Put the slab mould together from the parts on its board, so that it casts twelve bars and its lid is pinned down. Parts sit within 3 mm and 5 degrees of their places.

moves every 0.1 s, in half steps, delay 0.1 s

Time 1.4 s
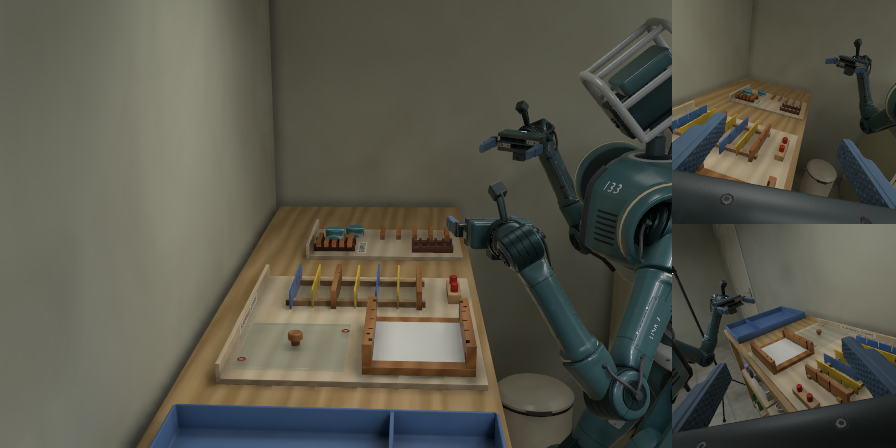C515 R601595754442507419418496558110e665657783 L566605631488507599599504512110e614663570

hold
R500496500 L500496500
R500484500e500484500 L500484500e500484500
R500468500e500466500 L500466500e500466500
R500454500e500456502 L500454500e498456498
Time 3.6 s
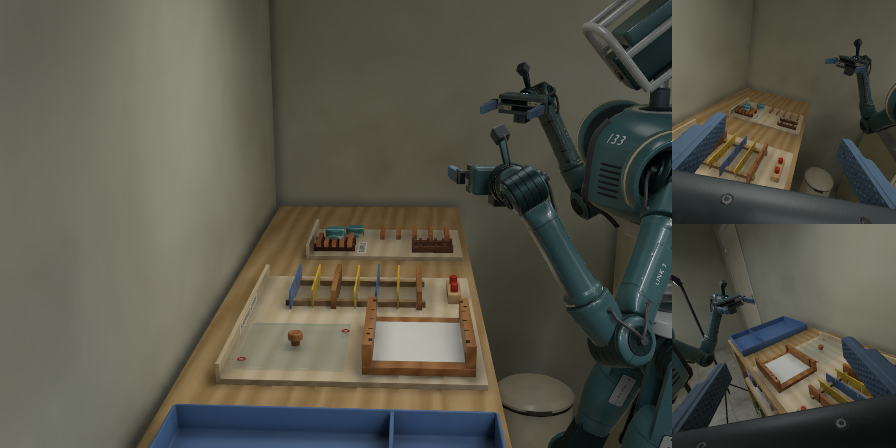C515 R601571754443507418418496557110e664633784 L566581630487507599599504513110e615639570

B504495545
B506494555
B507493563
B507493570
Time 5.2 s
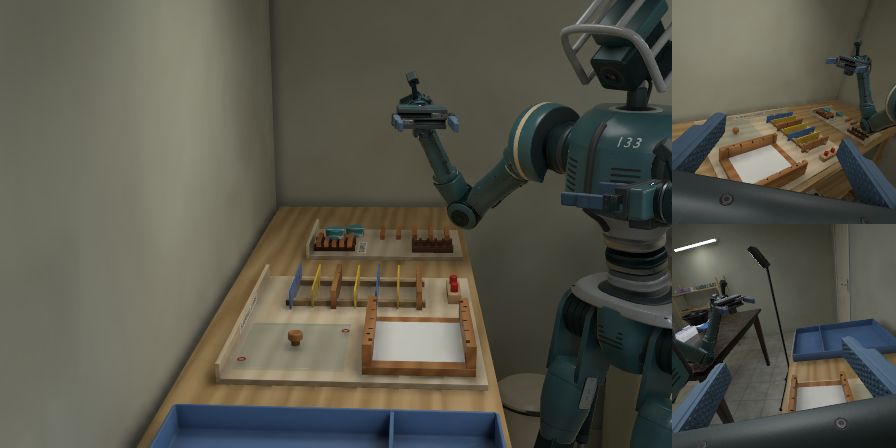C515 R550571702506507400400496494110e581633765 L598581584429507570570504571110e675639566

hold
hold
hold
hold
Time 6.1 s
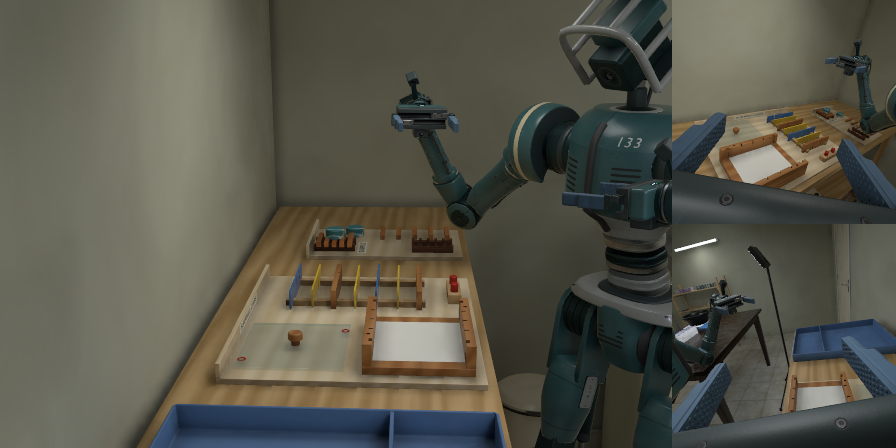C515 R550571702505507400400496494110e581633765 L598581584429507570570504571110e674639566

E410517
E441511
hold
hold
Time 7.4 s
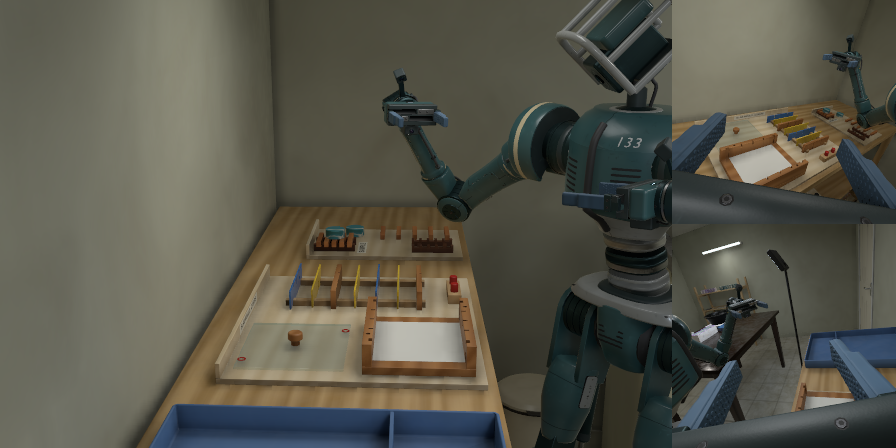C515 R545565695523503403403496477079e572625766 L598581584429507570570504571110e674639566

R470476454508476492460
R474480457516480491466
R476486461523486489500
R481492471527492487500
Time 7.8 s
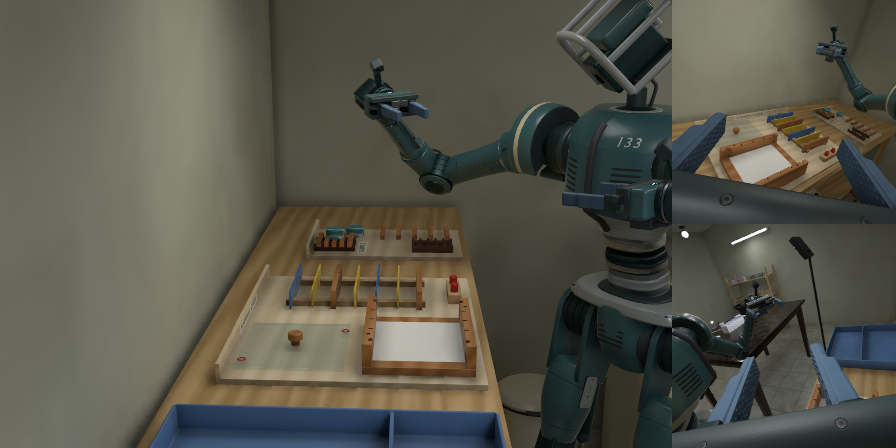C515 R539561687538510408407504463047e563611768 L598581584429507570570504571110e674639566

R487496481531498488500e487406517
R490498492533502490500e492428510
R494500500533506490500
R498502506532510492500
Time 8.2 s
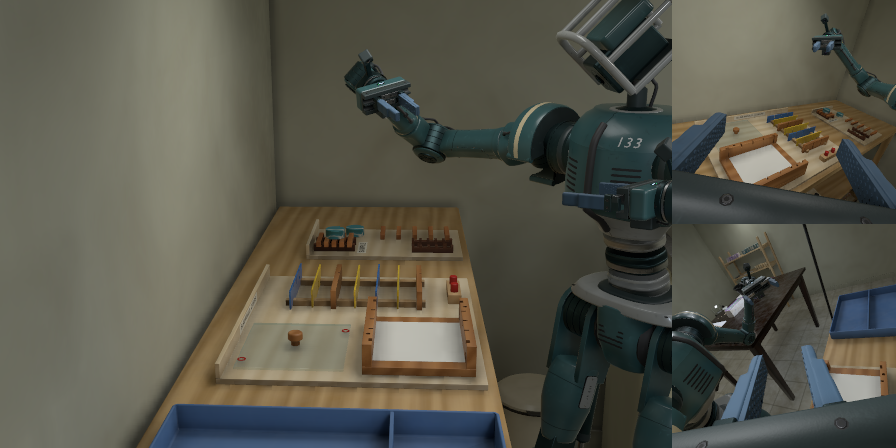C515 R537560684541527413409521464036e560592771 L598581584429507570570504571110e674639566

R499504512534512494500
R503504518532512496500
R507506522532514498500
R509506526532518498500
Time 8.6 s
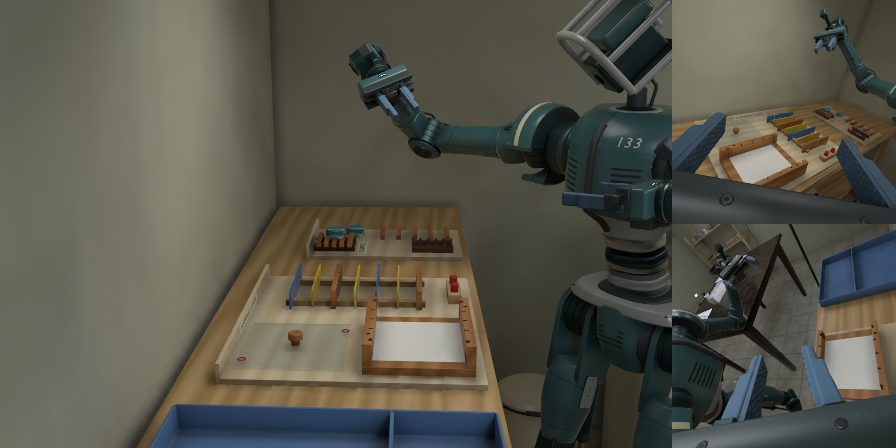C515 R537561687535546418408533479036e557589769 L598581584429507570570504571110e674639566

R508506530530518500500
R510508535528520503500
R512508539528520505500
R516510543528520505500
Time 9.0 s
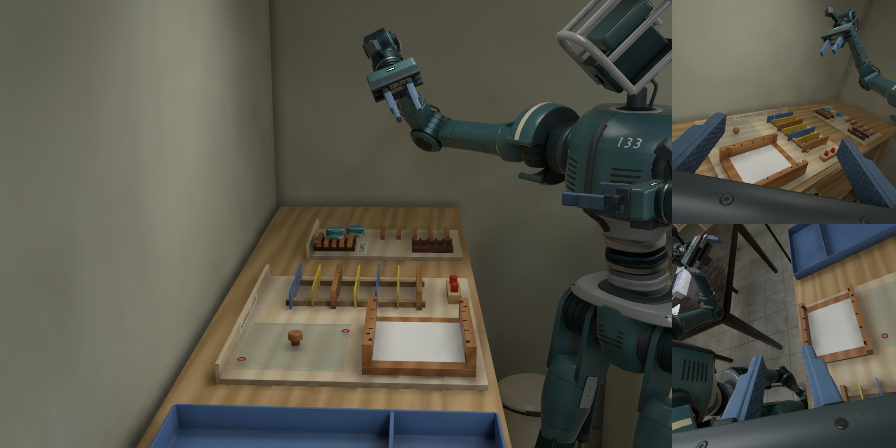C515 R539563694523564427406535501036e559585771 L598581584429507570570504571110e674639566

R518512547528520507500
R519516551528522509500
R523522557525522511500
R527532565523518513500e611452568
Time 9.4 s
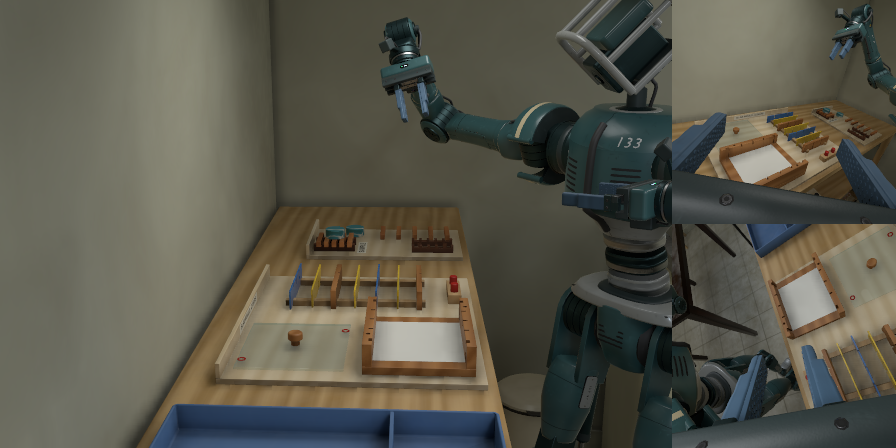C515 R544567706505580441407525526036e571578780 L598581584429507570570504571110e674639566

R532542570521516513500
R533554568515512511500
R533566564509506510500
R527576551499502510500
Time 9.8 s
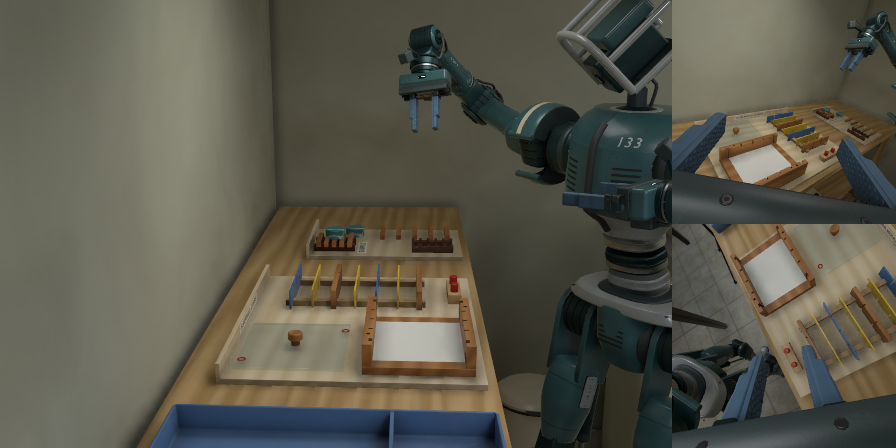C515 R551579720493587451408513537036e600572791 L598581584429507570570504571110e674639566

R522580539490498507500
R513582525484494507500
R505584510482494509500
R498586498481494511500e554550497 Le500500500
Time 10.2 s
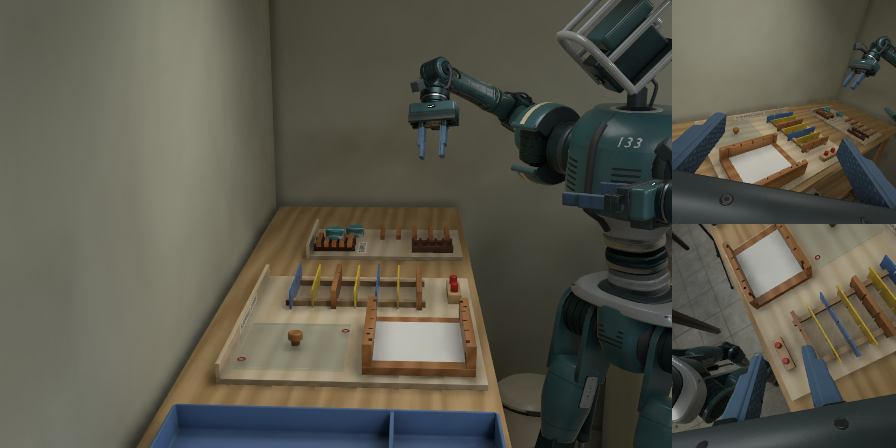C515 R554597726488580441406510533036e621580793 L598581584429507570570504571110e674639566

R493586490481494511500e536548494
R485588479484494509500e522534497
R483592471490494507500e500524498
R482594465496492506500
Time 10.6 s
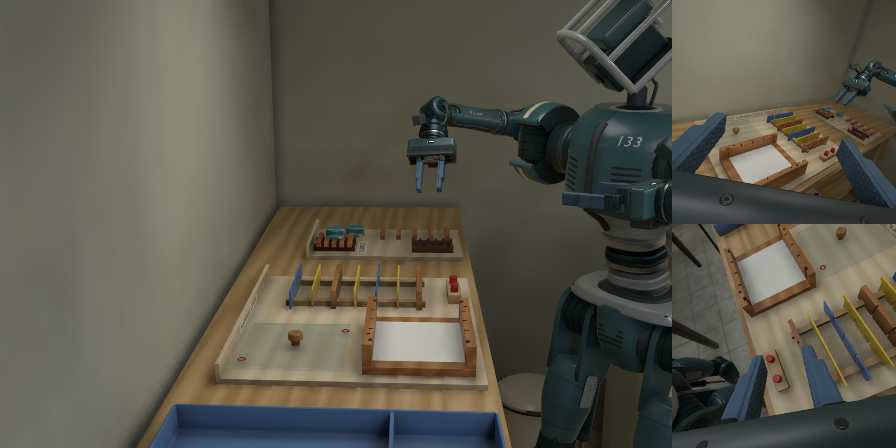C515 R551616721486571432404507527036e625589792 L598581584429507570570504571110e674639566

R482590463502490506500
R484592461510490503500
R488590459514488501500e426488502
R490586461518488501500e422490500
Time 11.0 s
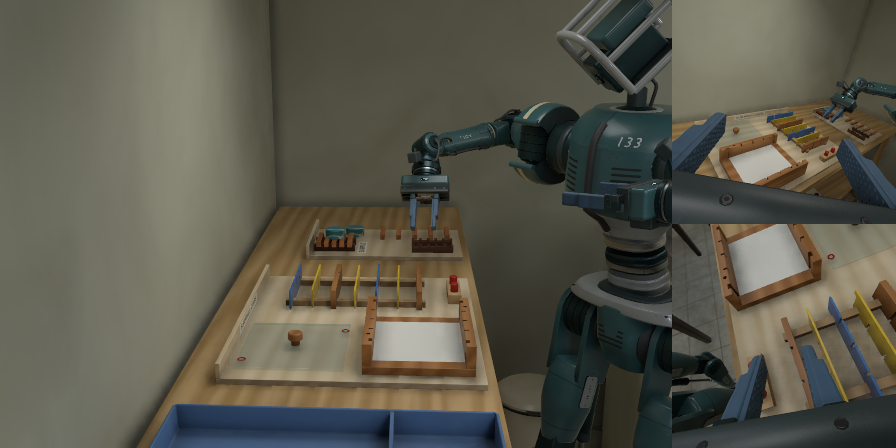C515 R547636713490574434402504519036e613588793 L598581584429507570570504571110e674639566

R492576468520488503500
R493558478518488503500
R497540484514492501500
R498520492508496500500
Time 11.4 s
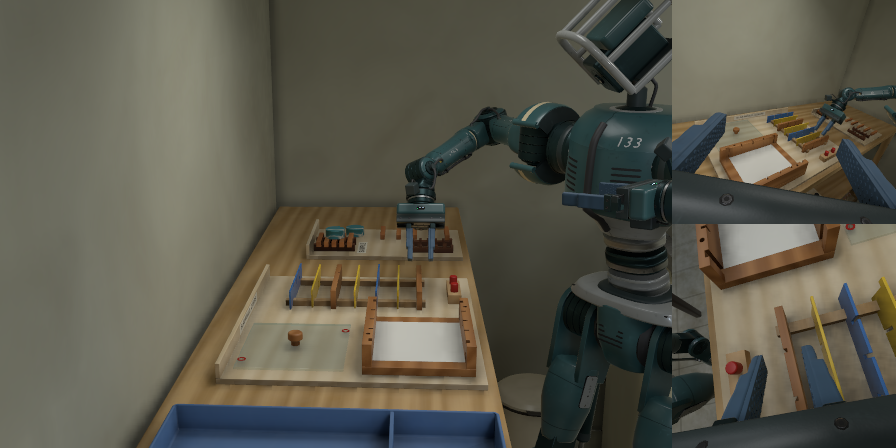C515 R546649707494581442401500511036e601586792 L598581584429507570570504571110e674639566

R500506498
hold
hold
R498518494
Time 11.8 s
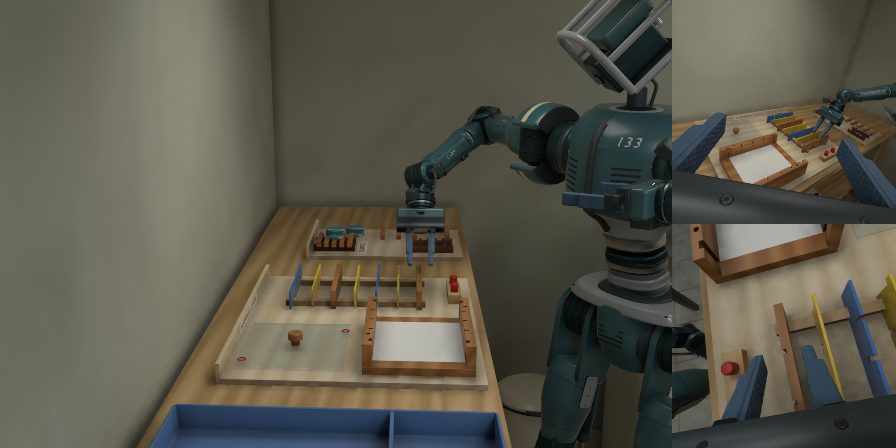C515 R546650707494583444401500510036e597585791 L598581584429507570570504571110e674639566

R497538488502498500500
R499548488
R498550492500498502500
R500544496e480506493
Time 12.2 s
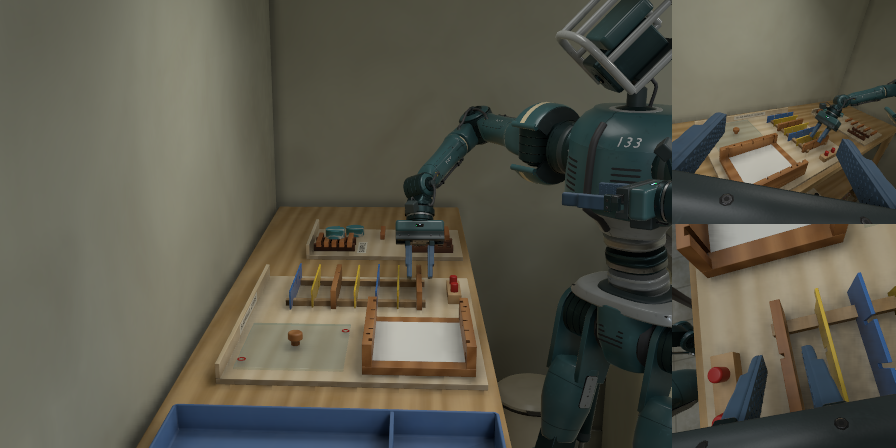C515 R545658704495583445400500509036e592584790 L598581584429507570570504571110e674639566

R500534500
R500520500
hold
hold
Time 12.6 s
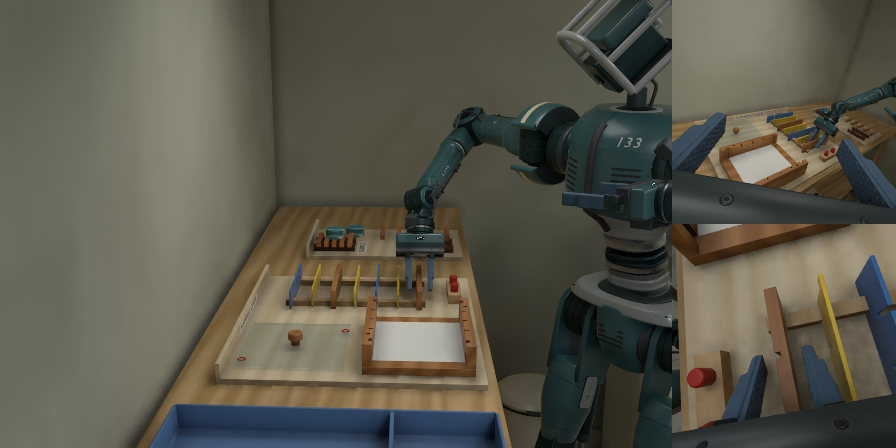C515 R545665704494583444400499509036e588585789 L598581584429507570570504571110e674639566

R500498502500500500464
hold
hold
hold
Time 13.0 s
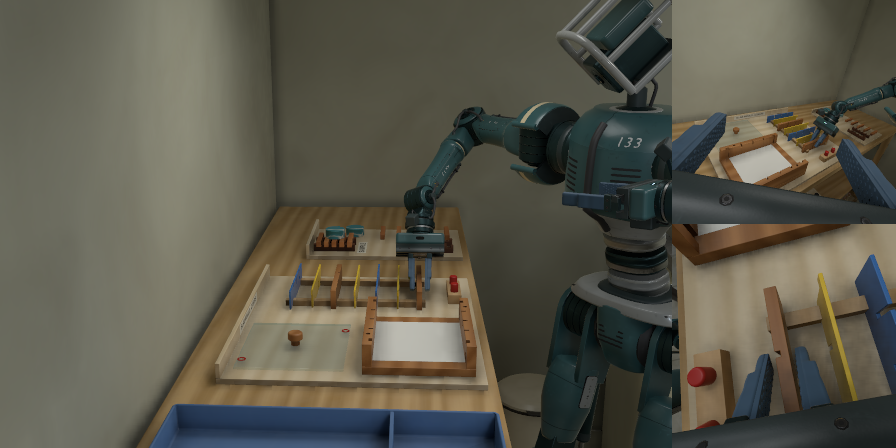C515 R545665704494583444400499509019e588585789 L598581584429507570570504571110e674639566

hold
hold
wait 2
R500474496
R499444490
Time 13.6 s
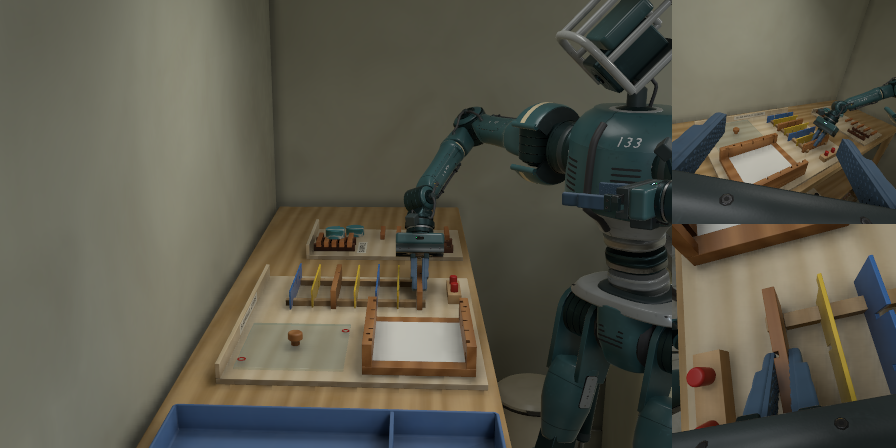C515 R545664704494583444400499509012e589585789 L598581584429507570570504571110e674639566

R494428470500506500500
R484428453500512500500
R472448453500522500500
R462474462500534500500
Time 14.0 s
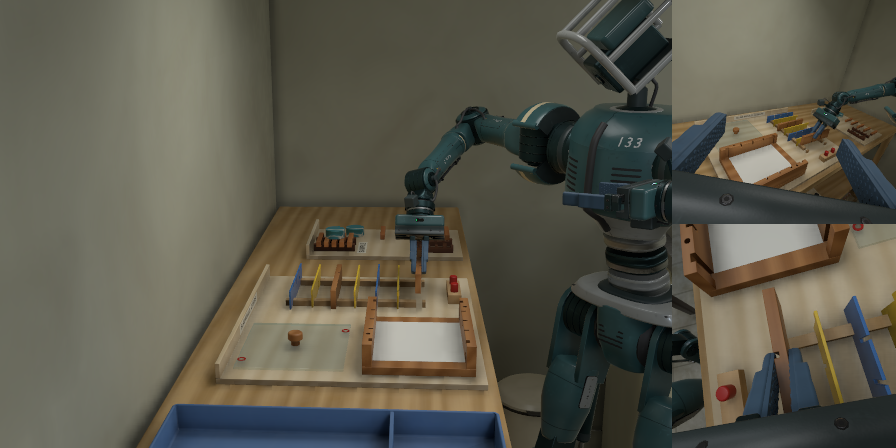C515 R544651698492583445401499513012e588585789 L599581584429507570570504571110e674639566

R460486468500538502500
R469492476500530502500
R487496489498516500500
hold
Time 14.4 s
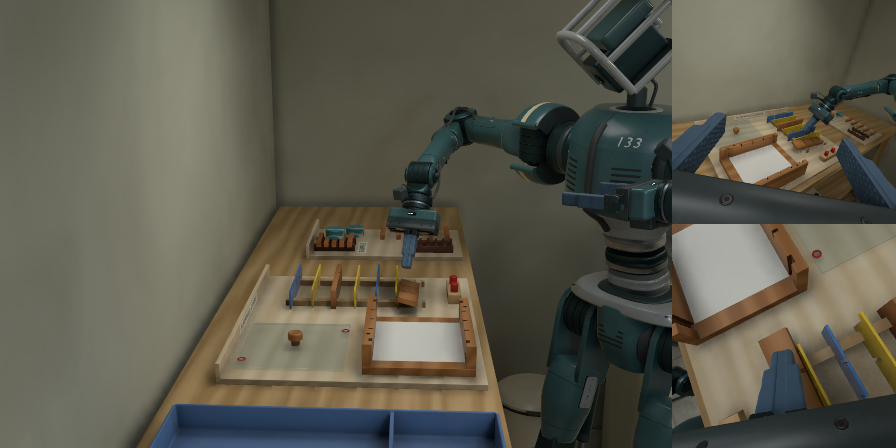C515 R536646691478583449407499537000e579584785 L598581584429507570570504571110e674639566

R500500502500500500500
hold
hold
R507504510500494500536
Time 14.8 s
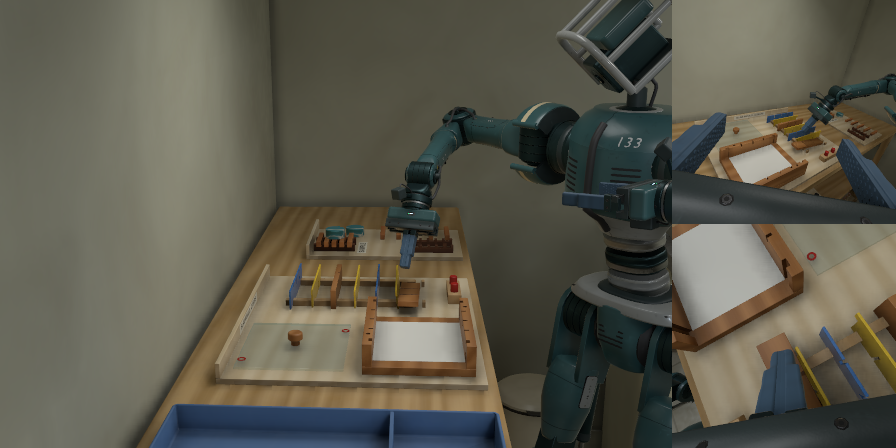C515 R536646691478583448408499538000e580584785 L598581584429507570570504571110e674639566

R517508521500486500500
R524512533500478500500
R528514541500472498500
R530516544500472498500
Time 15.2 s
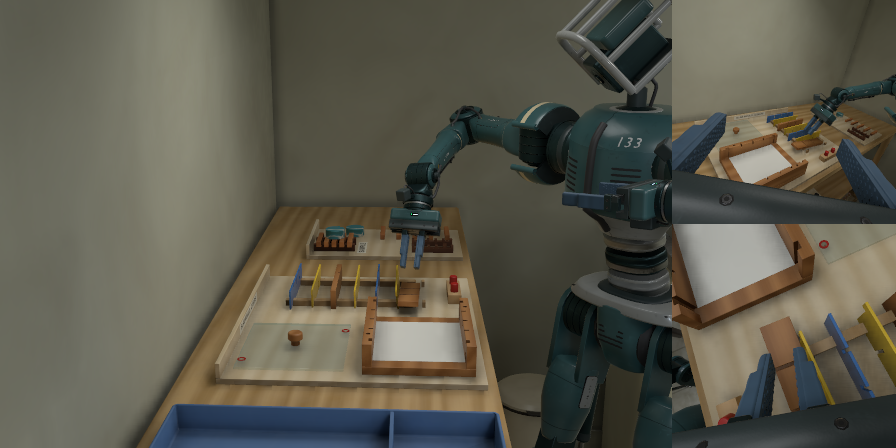C515 R540649698486583446403499524029e587584789 L598581584429507570570504571110e674639566

R530518540500472500500
R521526527500480500500
R511530515500490500500
R504520504
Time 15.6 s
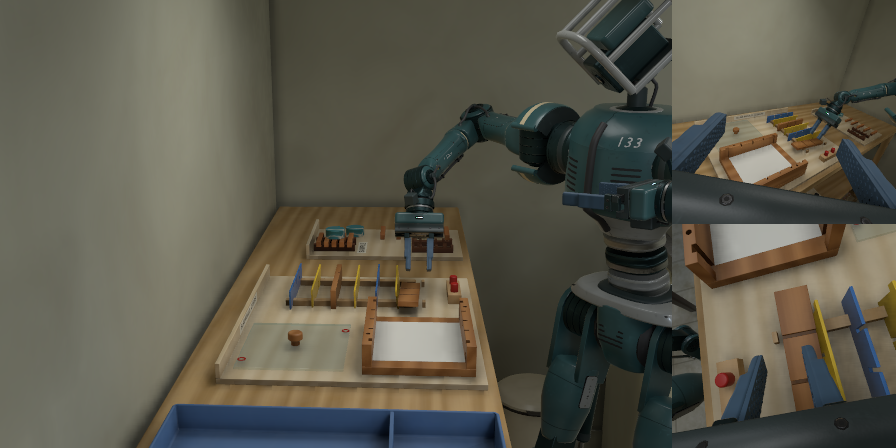C515 R545654704494583444400499509036e592583790 L598581584429507570570504571110e674639566

hold
hold
hold
R497500482
R496500464
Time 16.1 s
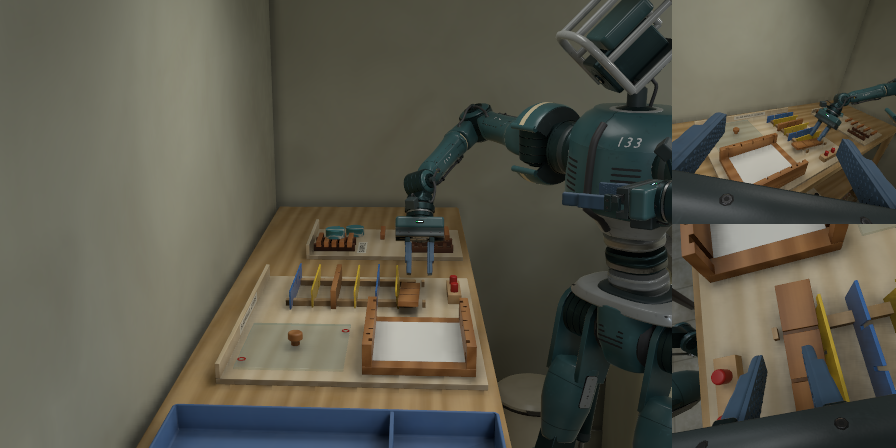C515 R545655704494583445400499509036e590583790 L598581584429507570570504571110e674639566

R496500458
R498500464
R499500480
hold
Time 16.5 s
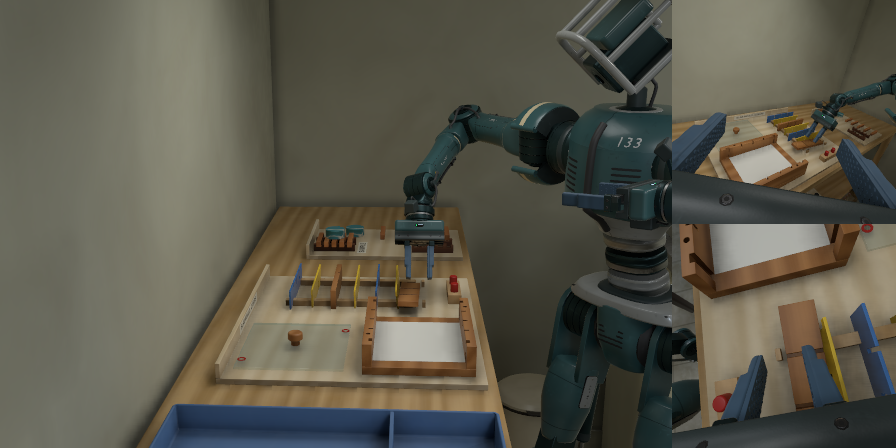C515 R544655696494583445400499509036e583583787 L598581584429507570570504571110e674639566

hold
R496500496508500498528
R493502490518500499500
R493504484526500497500
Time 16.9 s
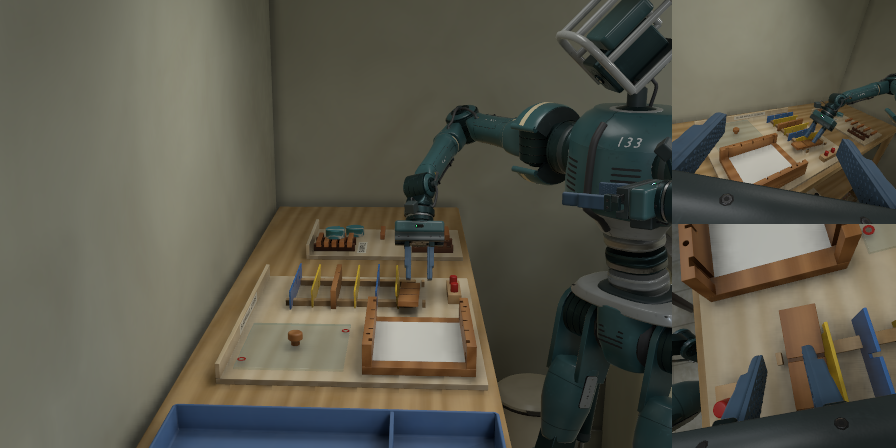C515 R544655695495585448400500509040e579584785 L599581584429507570570504571110e674639566

R493502482530500498500
R489500483532502498500
R489500483532502498500
R489502481532502498500
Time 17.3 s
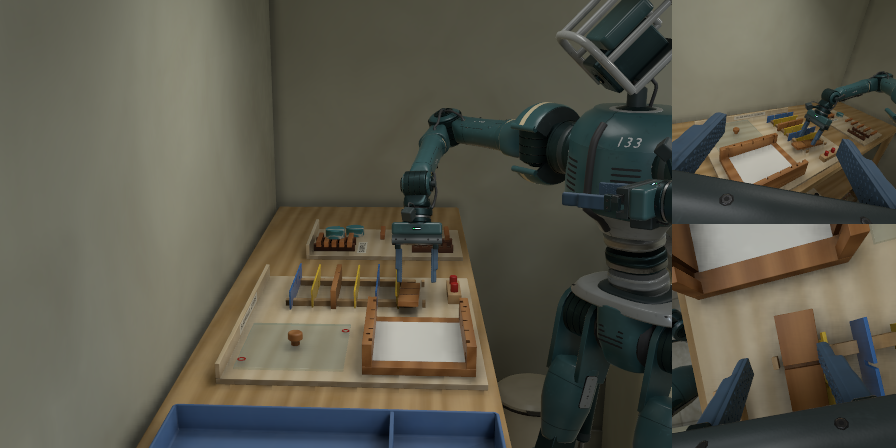C515 R542655691497595469400500510064e564584776 L598581584429507570570504571110e674639566

R491502482534502496500
R491500484534500496500e435494431
R491498484532500498500e442488429
R491498484532502498500
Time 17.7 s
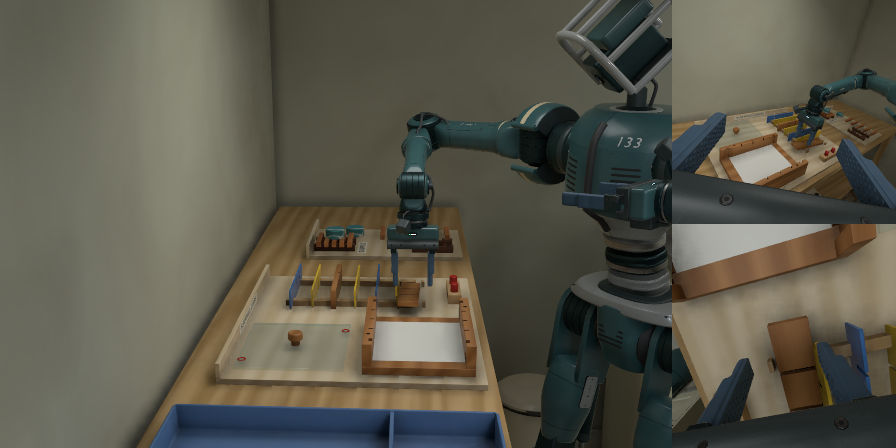C515 R540655687500600493401501511064e550583761 L598581584429507570570504571110e674639566

R493498484532502498500
R493498482532500496500
R491498484530500496500
R493504486526502497500
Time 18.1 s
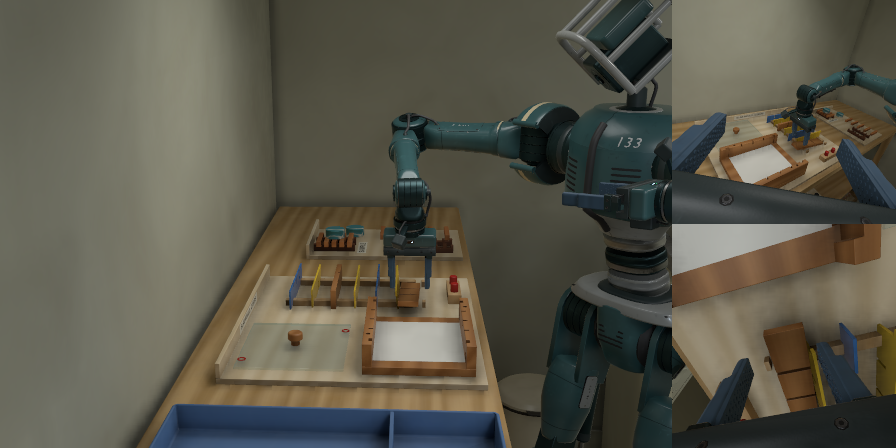C515 R538655683503598517401501512064e541582744 L598581584429507570570504571110e674639566

R495508488520502499500
R498506494512500499500
hold
hold
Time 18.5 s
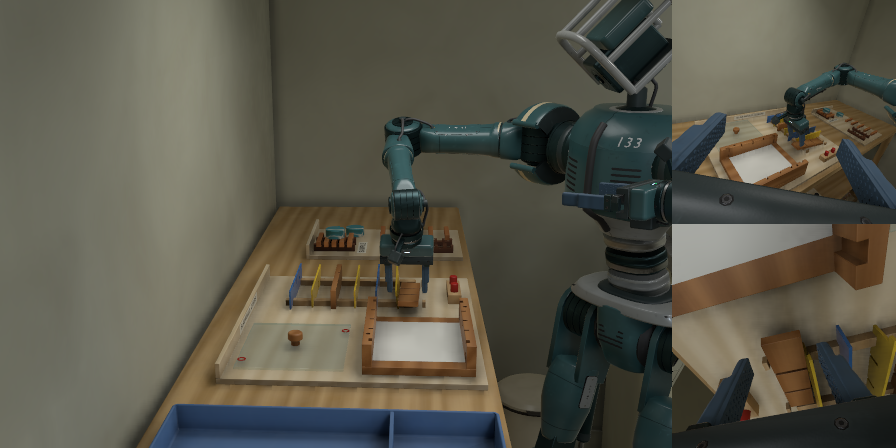C515 R537656681505595530401501513064e538583737 L598581584429507570570504571110e674639566

hold
R502516506
R503532512
R503538514500500502500
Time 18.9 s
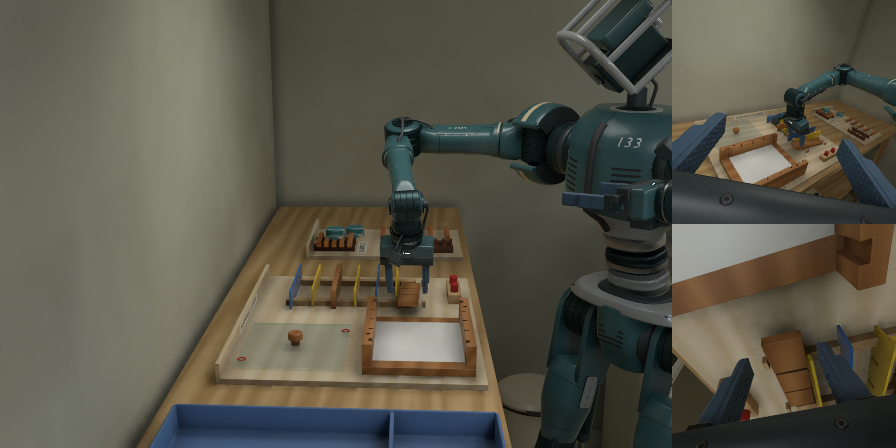C515 R537659682505595530401501513064e539584738 L598581584429507570570504571110e674639566

R503538512
R503534510
R502528508
R500514506
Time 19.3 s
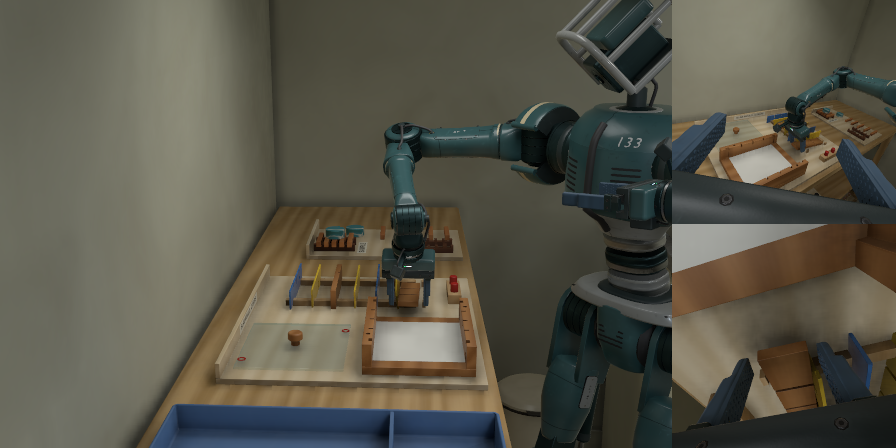C515 R538666685504595530401500513064e539587738 L598581584429507570570504571110e674639566

R500504502
hold
R500500500500500500460
R500500500500500500460
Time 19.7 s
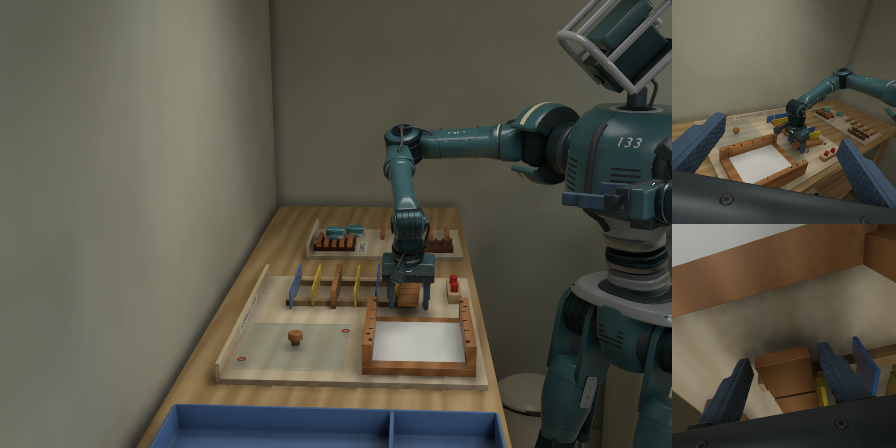C515 R538668685504595530401500513064e539587739 L598581584429507570570504571110e674639566

R500500500500500500460
R500500500500500500460
R500500500500500500460
R500500500500500500490
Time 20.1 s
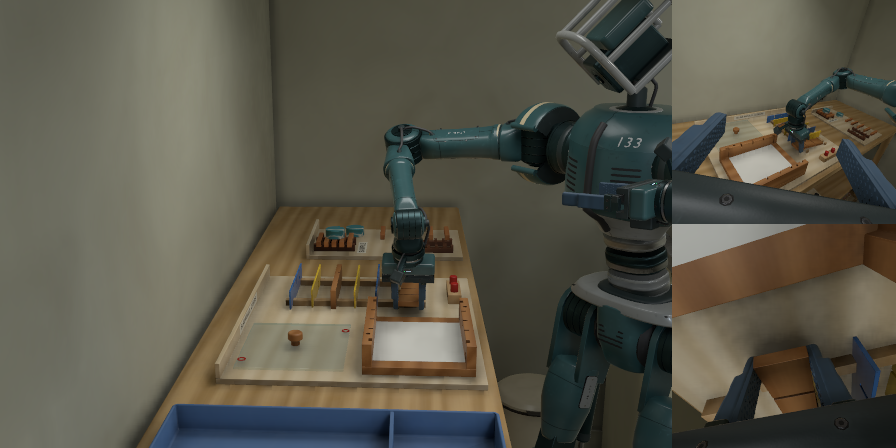C515 R538668685504595530401500513044e539587739 L598581584429507570570504571110e674639566

R500500500500500500490
R500500500500500500490
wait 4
R502480492
R505458484
R507436482
R509422482e498464496 L498502500498500500460e498500500
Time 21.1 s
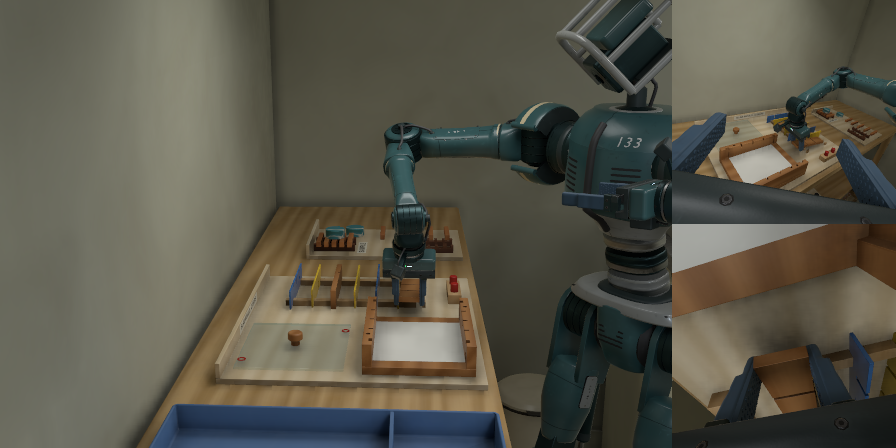C515 R539662683504595530401500513044e539585738 L598581584429507570570504571110e674639566

R511416479502494502500 L482512505492500498460
R513418473502486504500 L460526508484498493460
R512446465502478508500 L441538511477496487460
R510478458501470512500 L431544513473496481460
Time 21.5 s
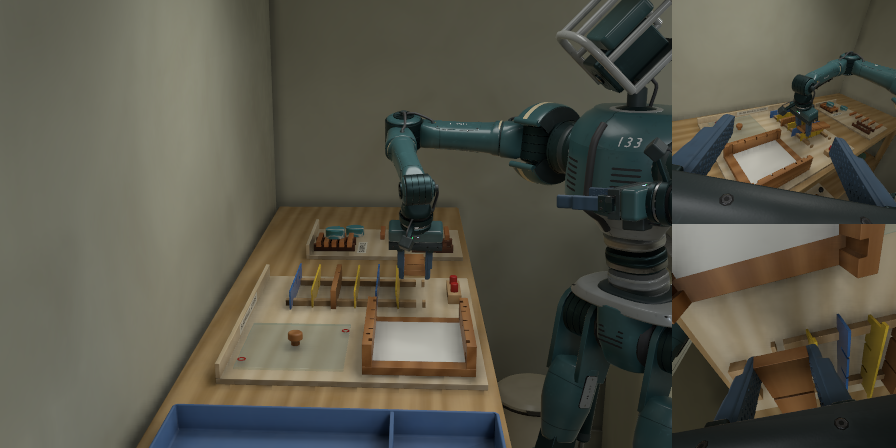C515 R541644678499595530400497505044e538577734 L592585585429516569570507571086e671636564

R508494454501466514500 L429548512475496475461
R508498452499466514500 L431548513479496471500
R510498452497466514500 L435544513486494467500
R510498452497464514500 L437542513490492465500
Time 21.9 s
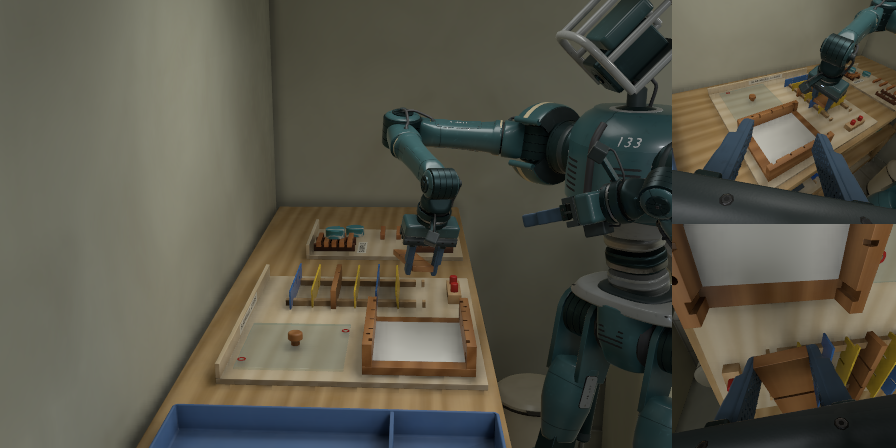C515 R543643668482594528403487480044e536576723 L578596588433541562570506571050e662628559

R510498452497466512500 L439540513494492466500e438472497
R511498450497466512500 L441538513498492466500e436476505
R511498450495466514500 L445536513502490466500
R511496450493466514500 L447534511504490466500
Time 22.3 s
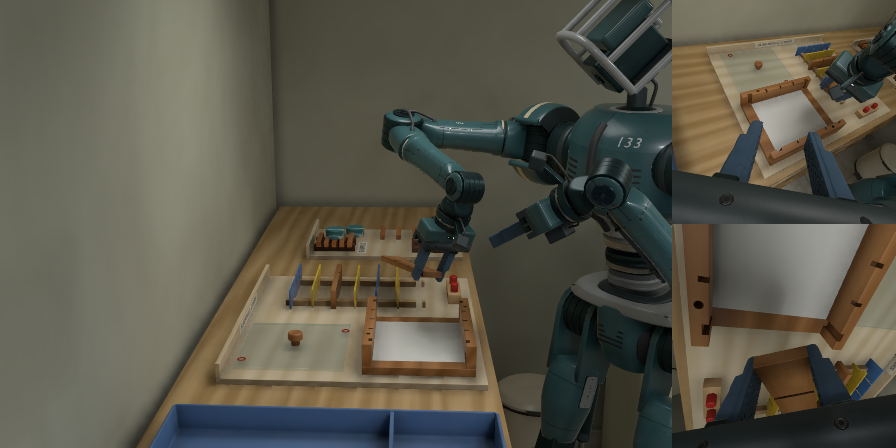C515 R545642657466592519413477456044e536575713 L565604592443560557566491575042e649622559

R513496451493466512500e504486466 L449534511508490468500
R513496451493466512500 L449532513512488469500
R513496449493466512500 L451530514514486469500
R513498449493466512500 L453526514516486471500
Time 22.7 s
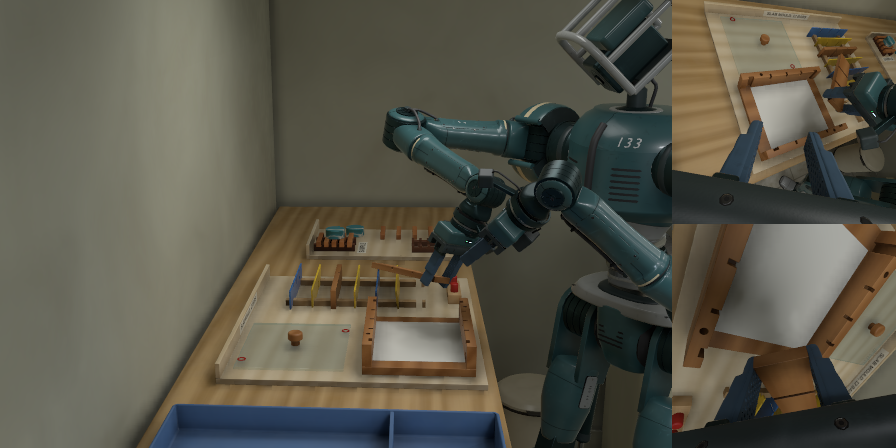C515 R548641646454589504430467437044e537573706 L554612594455569557554471579042e637618563

R515498451491466512500 L455526514517486475500
R515496449490466509500 L455524514521486477500
R515496449490466509500 L455524514523486477500
R515496449490466509500 L455522514523484477500
